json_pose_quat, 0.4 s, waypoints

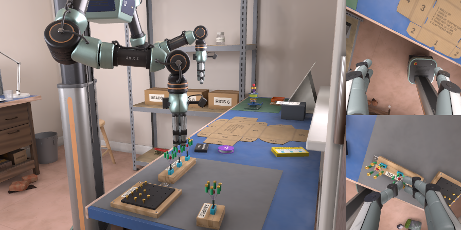R 336 -406 106, 0 0 -100, 12 -99 0, 0, tips 0 -8 145, 12 7 146, -12 8 147. L 420 312 209, 0 0 -100, 0 -100 0, 126, tips 0 75 145, 12 -74 147, -12 -74 147. Base. Camera 383 -1301 389, -7 97 -22, 100 6 -3
{"right": {"position": [0.336, -0.406, 0.106], "rotation": [0.001, -0.998, -0.062, 0.000], "gripper": 0.000, "thumb": [0.000, -0.008, 0.145], "index": [0.012, 0.007, 0.146], "middle": [-0.012, 0.008, 0.147]}, "left": {"position": [0.420, 0.312, 0.209], "rotation": [0.000, 1.000, 0.000, -0.001], "gripper": 0.126, "thumb": [0.000, 0.075, 0.145], "index": [0.012, -0.074, 0.147], "middle": [-0.012, -0.074, 0.147]}, "base": [0.000, 0.000, 0.000]}

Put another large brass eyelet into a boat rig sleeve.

{"right": {"position": [0.336, -0.406, 0.104], "thumb": [0.000, -0.006, 0.144], "index": [0.012, 0.008, 0.147], "middle": [-0.012, 0.006, 0.145]}}
